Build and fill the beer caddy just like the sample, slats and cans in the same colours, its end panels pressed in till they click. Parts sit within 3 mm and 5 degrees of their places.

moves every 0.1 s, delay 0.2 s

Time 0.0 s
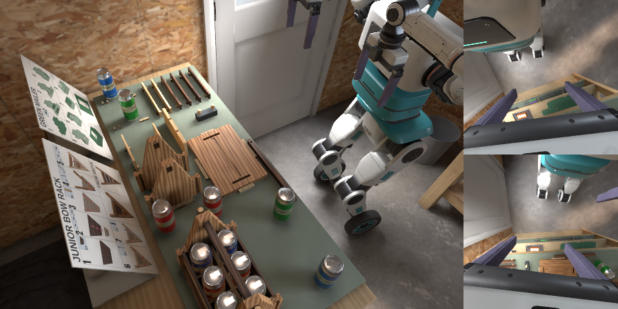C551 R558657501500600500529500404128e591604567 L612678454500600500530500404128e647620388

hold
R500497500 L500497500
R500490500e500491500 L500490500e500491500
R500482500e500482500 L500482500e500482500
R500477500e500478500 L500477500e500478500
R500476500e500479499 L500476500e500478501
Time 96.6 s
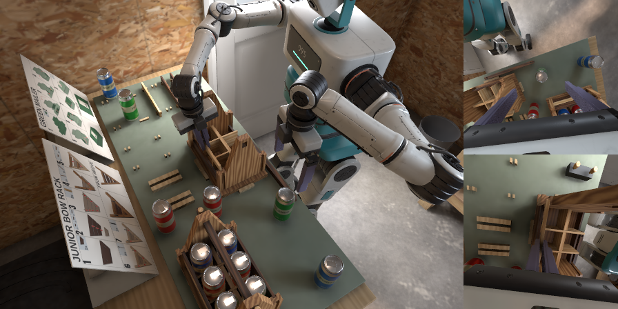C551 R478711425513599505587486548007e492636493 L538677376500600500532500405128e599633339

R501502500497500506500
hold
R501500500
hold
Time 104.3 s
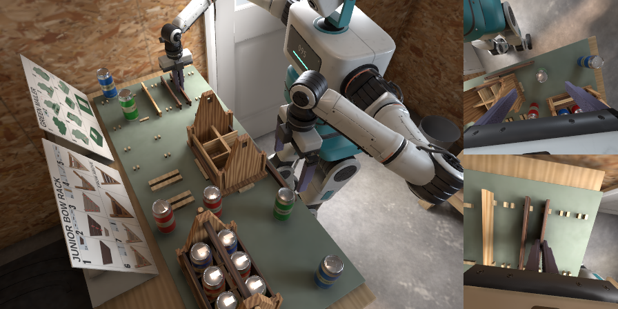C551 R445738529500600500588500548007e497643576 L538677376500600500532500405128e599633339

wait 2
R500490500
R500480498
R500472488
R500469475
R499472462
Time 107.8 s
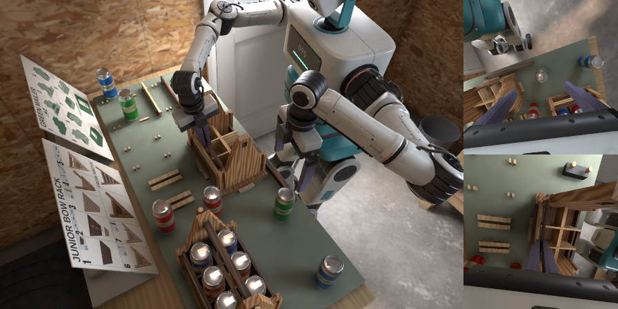C551 R480707424515599505587485548007e492635492 L538677376500600500532500405128e599633339

R500506500
R499504500500499500500
R498502500500498500500
R498502500500498500500
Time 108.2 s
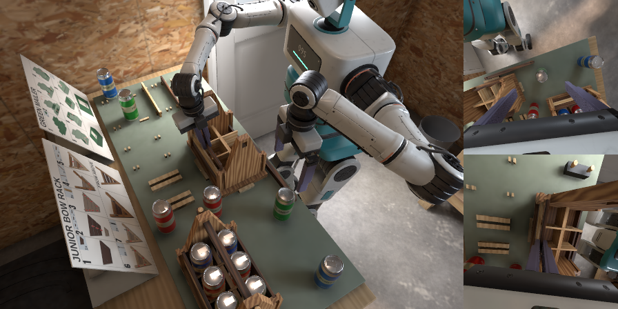C551 R480709424515599505587485548007e492636492 L538677376500600500532500405128e599633339

R498502501
R498502502
R497502502500501501500
R498502500500502503500
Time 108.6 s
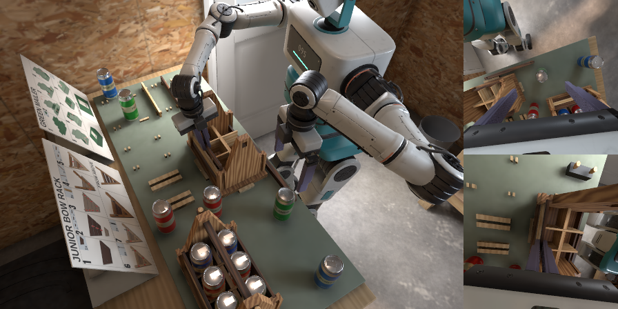C551 R479710424515599506585484550007e492636491 L538677376500600500532500405128e599633339

R499502499498502506500
R500502500496501509500
R500502500496500509500e497486512
R501502499497500506500
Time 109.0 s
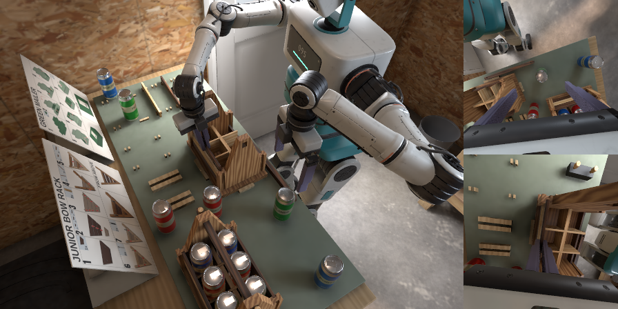C551 R479711424510599504587489548007e492635493 L538677376500600500532500405128e599633339

R501501499498500503500
hold
hold
R500510500
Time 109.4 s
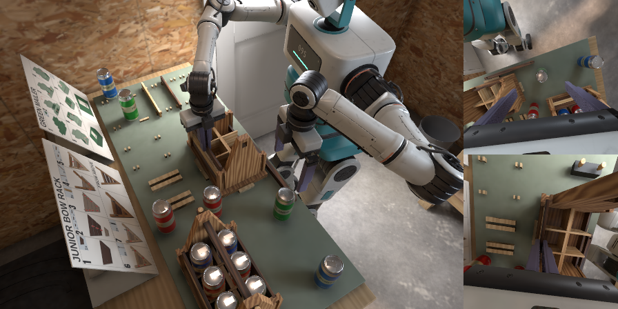C551 R479712424500600500588500548007e491631498 L538677376500600500532500405128e599633339

R500519500
R500516500
R500508499
R500503500
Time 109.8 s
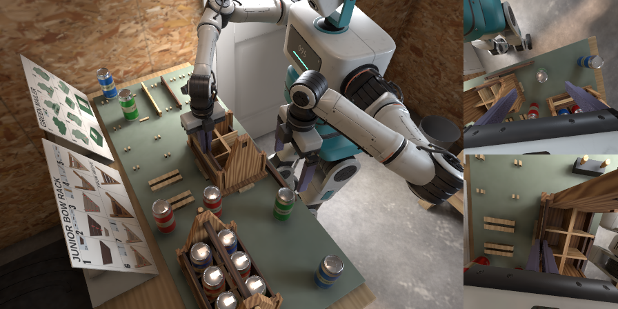C551 R479716424500600499588500548007e490633497 L538677376500600500532500405128e599633339

hold
hold
R500501500500500500517
hold
